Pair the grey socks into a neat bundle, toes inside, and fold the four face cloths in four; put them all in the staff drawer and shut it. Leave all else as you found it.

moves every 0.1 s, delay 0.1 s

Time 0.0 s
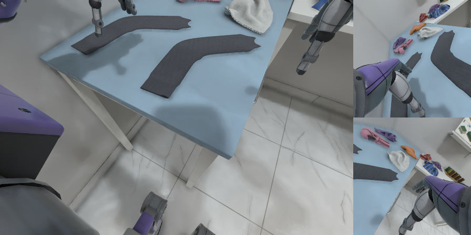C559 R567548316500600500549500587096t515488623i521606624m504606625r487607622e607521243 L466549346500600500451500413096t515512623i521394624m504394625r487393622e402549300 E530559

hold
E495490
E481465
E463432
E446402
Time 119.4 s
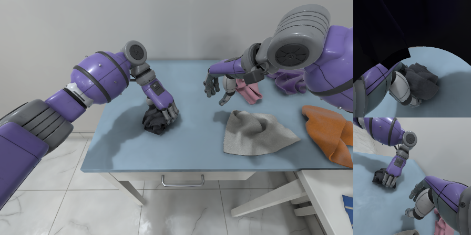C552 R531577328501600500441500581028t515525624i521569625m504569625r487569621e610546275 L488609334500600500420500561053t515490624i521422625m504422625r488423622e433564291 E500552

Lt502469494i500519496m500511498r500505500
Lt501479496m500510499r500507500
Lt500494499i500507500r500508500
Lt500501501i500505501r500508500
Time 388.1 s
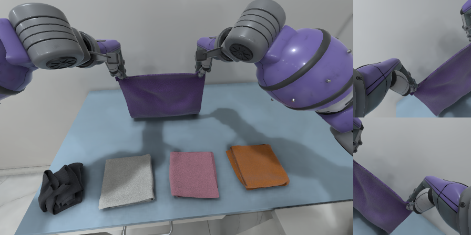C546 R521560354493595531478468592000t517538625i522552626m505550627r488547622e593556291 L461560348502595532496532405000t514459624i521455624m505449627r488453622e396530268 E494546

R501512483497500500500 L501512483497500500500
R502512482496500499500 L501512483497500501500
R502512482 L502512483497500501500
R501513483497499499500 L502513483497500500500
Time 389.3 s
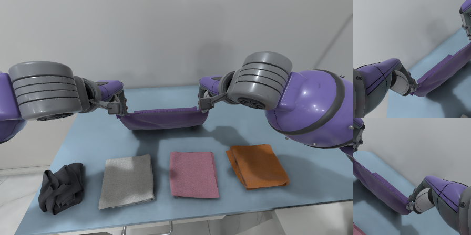C546 R523578332495598518477481595000t517538625i522552626m505550627r488547622e600562283 L463578326501598519496519402000t514459624i521455624m505449627r488453622e392535263 E494546

R501517488497500499500 L501517488497500500500
R501515489497500499500 L501515490497500500500
R501514491 L501514491
R501511494498500500500 L501511493499500500500
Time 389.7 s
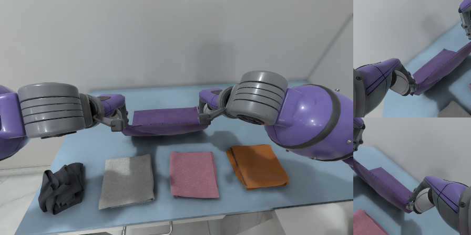C546 R523585327497599515476485596000t517538625i522552626m505550627r488547622e601565280 L464585321501599515496515401000t514459624i521455624m505449627r488453622e392538262 E494546

R501508496 L500508495499500500500
L500504498499500500500
R500501499 L500501500
hold
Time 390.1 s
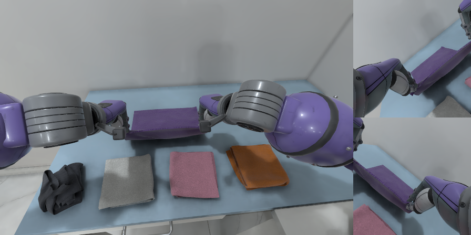C546 R523587326496599514477486596000t517538625i522552626m505550627r488547622e602566279 L464587320501599514496514401000t514459624i521455624m505449627r488453622e392539262 E494546

hold
R500500503499500499500 L500499503499500500500e500494502
R499499506 L499499507
R499499511498500499500 L499498511498500500500
R499499514497500499500 L499498514497500500500
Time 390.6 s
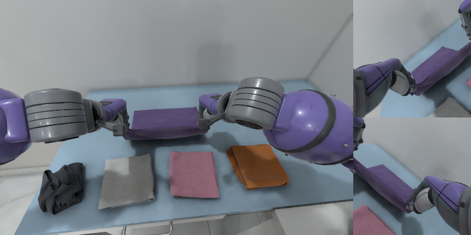C546 R523586328497599512476487596000t517538625i522552626m505550627r488547622e600565281 L464586322501599513496513401000t514459624i521455624m505449627r488453622e392537263 E494546

R499499517497500499500 L499498517496500500500
R499499519496500499500 L499498519496500501500
R499499520496500499500e493493510 L499499520496500501500
R499500519496500499500 L499500519496500500500
